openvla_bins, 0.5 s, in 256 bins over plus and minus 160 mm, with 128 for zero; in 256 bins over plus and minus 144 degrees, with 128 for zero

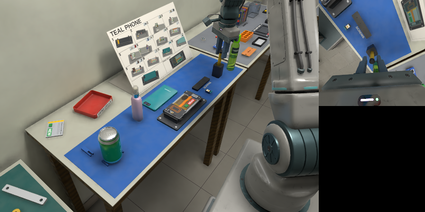R 251 -215 1008, -1 75 66, -41 -61 68, 29. Base. Camera 1359, 0 -75 -67

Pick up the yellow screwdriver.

127 145 143 128 128 128 67 128 128 128
